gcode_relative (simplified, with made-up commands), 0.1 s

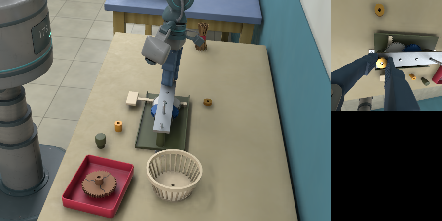R 569 -116 79, -4 -19 -98, -21 -96 20, 24. Camera 656 -1173 771, -7 80 -60, 99 12 5

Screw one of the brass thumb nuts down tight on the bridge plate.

G91 G1 X0.1 Y0.0 Z0.0 A-0.1 B0.1 C-2.2 S0.0
